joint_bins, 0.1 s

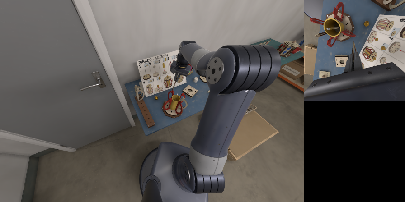R joints -22 35 71 2 68 -153, 543 198 224, 7 6 -100, 10 99 6, 4. Torso joints 503. Base. Camera 8 179 716, 52 19 -83, 35 -94 0

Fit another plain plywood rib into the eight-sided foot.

129 126 136 126 128 121 0 128 128 128 128
